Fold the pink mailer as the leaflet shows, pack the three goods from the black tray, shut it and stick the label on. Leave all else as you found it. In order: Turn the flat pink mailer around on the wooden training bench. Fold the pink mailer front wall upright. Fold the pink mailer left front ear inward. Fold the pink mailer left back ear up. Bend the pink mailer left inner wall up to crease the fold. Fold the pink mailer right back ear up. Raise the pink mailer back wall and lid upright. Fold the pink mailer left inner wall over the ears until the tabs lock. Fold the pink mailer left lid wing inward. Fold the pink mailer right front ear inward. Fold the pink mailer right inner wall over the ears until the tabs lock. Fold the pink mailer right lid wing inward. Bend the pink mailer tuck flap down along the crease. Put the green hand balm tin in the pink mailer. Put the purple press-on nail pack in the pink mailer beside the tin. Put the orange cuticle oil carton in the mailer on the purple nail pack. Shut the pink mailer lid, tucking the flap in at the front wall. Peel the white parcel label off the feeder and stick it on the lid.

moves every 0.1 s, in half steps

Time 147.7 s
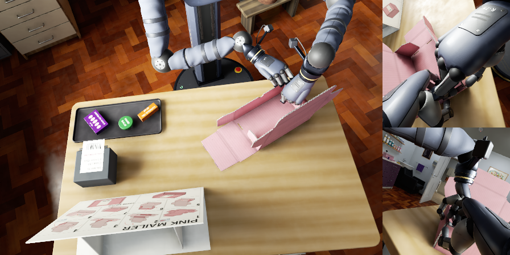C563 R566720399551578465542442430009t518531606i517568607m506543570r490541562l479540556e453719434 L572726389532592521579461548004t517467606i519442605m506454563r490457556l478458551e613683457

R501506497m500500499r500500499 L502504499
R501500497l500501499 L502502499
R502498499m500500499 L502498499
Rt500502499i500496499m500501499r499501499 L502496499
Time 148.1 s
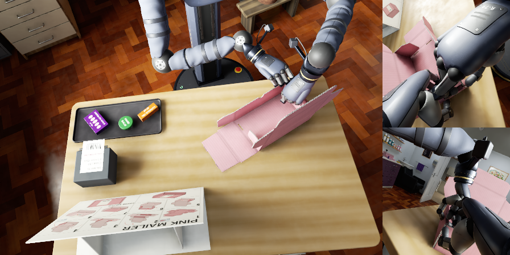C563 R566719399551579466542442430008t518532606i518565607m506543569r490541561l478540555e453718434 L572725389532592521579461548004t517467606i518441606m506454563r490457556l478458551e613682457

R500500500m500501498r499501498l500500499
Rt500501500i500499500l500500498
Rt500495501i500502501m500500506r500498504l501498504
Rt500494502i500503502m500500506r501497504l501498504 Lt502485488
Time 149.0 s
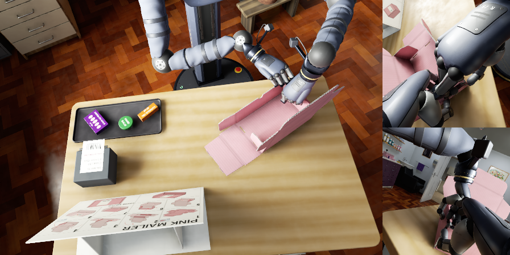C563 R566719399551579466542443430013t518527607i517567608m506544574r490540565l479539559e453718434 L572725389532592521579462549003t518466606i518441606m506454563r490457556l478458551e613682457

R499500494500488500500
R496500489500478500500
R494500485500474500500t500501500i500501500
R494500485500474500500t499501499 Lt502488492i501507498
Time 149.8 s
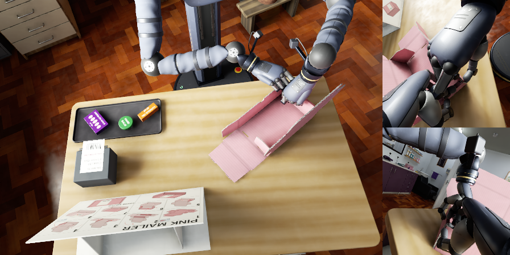C563 R565720397558578477555441441012t518528606i517567607m506544574r490540566l479539559e444713426 L572725389534591523578459548005t518467607i518439606m506455562r490457556l478458551e612682456

Ri499500501 L489516497510502481500t500502500i500499500
R502512492502500503500t498500500 L488520495510502478500t500507500i499494500m500500502r500501501l500501501
R502512492i500498501 L492518498507500480500t500508499i499491500m500501506r500503503
Rt498500500 L495514499505500485500t500500499i500503502m500502511r500502510l501503509
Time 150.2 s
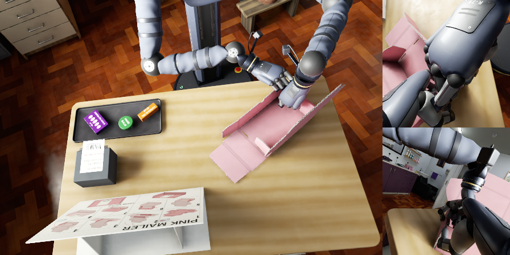C563 R565720397558578477555441441012t518528606i517567607m506544574r490540566l479539559e444713427 L572728388544585529572447545014t517473607i518434606m506455565r490458557l478459551e607681451

L498510501t500500499i500503501l501502508
L501506502t500500501
Rt497499500i499499502 L502504503t500501500i501505500
L504506502
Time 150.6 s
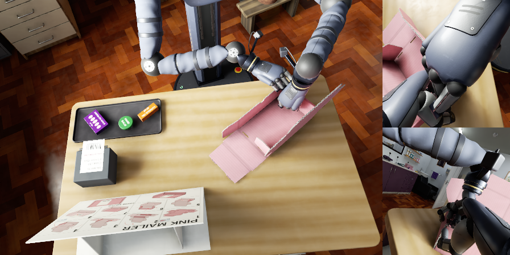C563 R565720397558578477555441441012t517528606i518567607m506544574r490540566l479539559e444713426 L572728389546583531571445544011t517474607i518438608m506457574r490459566l479461559e606681450

L505506504
Ri499499502 Lt501497499i500502498
L507506505t501495499i500503498m500500499r500500498l500500499
L507506505m500500498l500500498
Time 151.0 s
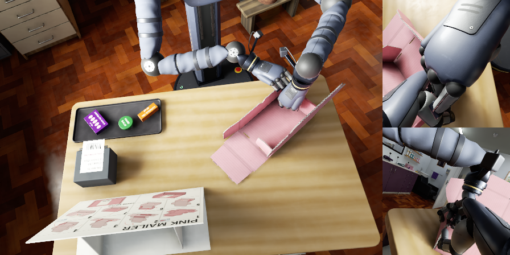C563 R565720397558578477556441441012t517528606i517566607m506544574r490540566l479539559e444713426 L572728389546583531571444544009t517472606i518439608m506457574r490459566l479461559e606681450

Li501505498r500500497
Rt499500501 Lt500497499i501506498m500500498l501499498
Ri499500502 Lt500497498i501507497m500499498r500500498
Lt500496498m500499498
Li501508497m500500498r500500498l500500499
hold
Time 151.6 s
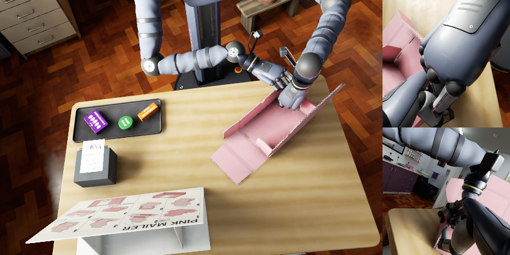C563 R565720397558578477556441441012t516528607i517566608m506544574r490540566l479539559e444713426 L572728389546583531571444544007t517470607i518439608m507456569r490459561l479460556e606681450

Rt500500499 Lt501495497i502509496m500500498l500500499
hold
Lt501494496i502511495r500499499l500499499
R500510496 L504506502
R501506497 L501504502
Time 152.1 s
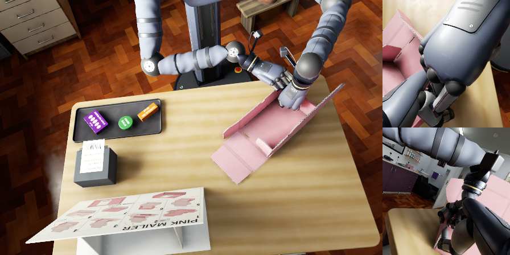C563 R565720397558578477556442441012t517527606i517566608m506544574r490540566l479539559e445713426 L572728389546583531571444544006t518469606i518440608m507456568r490459561l478459555e606681450

R502500499e502494492 L501500502t500493496i502511494m500500499r500500499l500500499
R500496500t501500500i499501501 L501498502t500490495i502512494
R500496500 Lt500489495i502513494m500500498r499500498
hold
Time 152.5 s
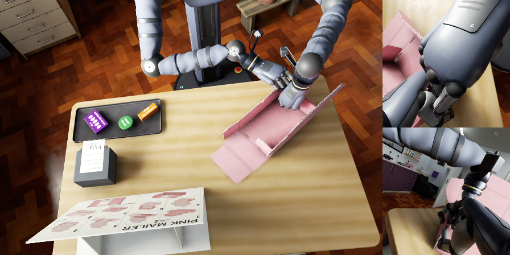C563 R565719397557579477556443440012t517528606i517565609m506544574r490540566l479539559e445712425 L572728389546583530571445544005t518468607i518441607m507456567r490459559l478459554e607681450

Ri499501499 L499500503t500488493i503514493r500499499l500500499
hold
R500500500i500502499 L500500500500500500500t500487492i503515492m500499499r500499499
Lt501486491l501499499
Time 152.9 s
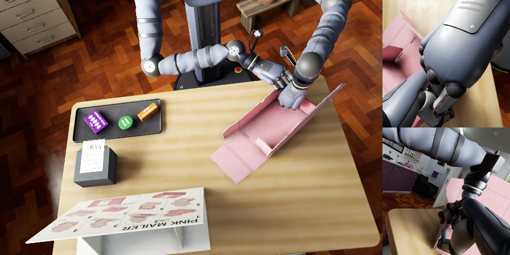C563 R565719397557579477556443440012t518528606i517565608m506544574r490540566l479539559e445712425 L572728389546584530571445544004t518468607i518442607m507456566r490458558l478459553e607681450

R500498500 L499500503500502496500
L499500503500502496500t501485491i503515492m500500499r500500499
hold
Lt500484490i503516491m500500499l500500499
Lt501483489i504517491m500500499r500499499
R499500498
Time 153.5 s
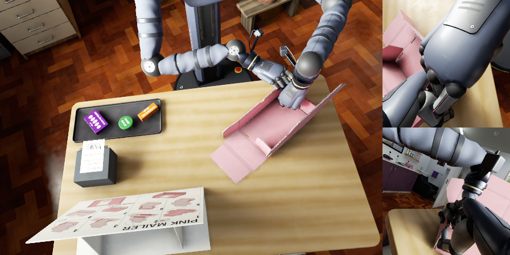C563 R565719397557579477556443440012t518528606i518566608m506544574r490540566l479539559e445712425 L572728389547583530571445544004t518468607i518442607m507455564r490458557l478459552e607681450

R498500497i499502500
R497500495
R495500491
R494500490
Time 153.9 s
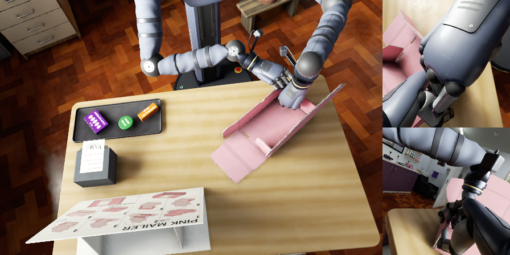C563 R565719397557579477556442441012t518528606i518566607m506544574r490540566l479539559e444711425 L572728389546583530571445544004t518468607i518442607m507455563r490457557l478459551e607680450

R497504490
R498510492
R499516491t499500500
R499520491
